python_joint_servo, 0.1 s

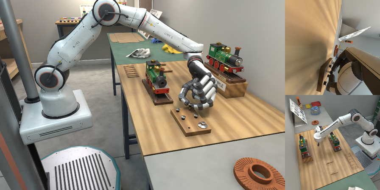R joints 17 39 81 -99 108 18, 505 -384 891, -82 -28 -50, 31 -95 3, 2, tips 24 49 155, 26 82 157, 9 62 98, -14 58 88, -31 56 79. Torso joints 367. Base. Camera 89 -829 1260, 39 79 -48, 90 -44 1
arm.servo_j([0.302, 0.677, 1.407, -1.726, 1.892, 0.311])
arm.gripper.move(0.002)
arm.move_thumb(0.024, 0.049, 0.155)
arm.move_index(0.026, 0.082, 0.157)
arm.move_middle(0.009, 0.062, 0.098)
arm.move_ring(-0.014, 0.058, 0.088)
arm.move_little(-0.031, 0.056, 0.079)
torso.move(0.367)
base.move(0.000, 0.000, 0.000)

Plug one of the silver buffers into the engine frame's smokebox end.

arm.servo_j([0.303, 0.621, 1.446, -1.685, 1.836, 0.334])
arm.gripper.move(0.000)
arm.move_thumb(0.024, 0.051, 0.154)
arm.move_index(0.025, 0.080, 0.156)
arm.move_ring(-0.014, 0.058, 0.087)
arm.move_little(-0.030, 0.056, 0.080)
